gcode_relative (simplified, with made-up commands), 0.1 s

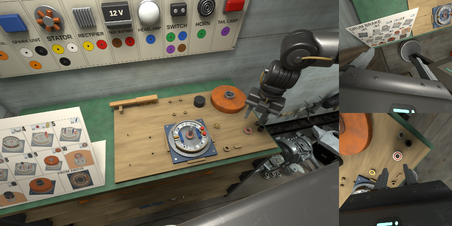R 398 -461 120, 0 1 -100, -77 -64 0, 41. L 372 342 496, 16 -15 -97, -55 -83 4, 110. Base. Head -18 50. Camera 123 -25 630, 61 -20 -77, -31 -95 0

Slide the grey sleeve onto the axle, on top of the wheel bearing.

T1 G91 G1 X-3.1 Y-19.9 Z-5.7 A0.3 B-0.5 C1.5 S40.4
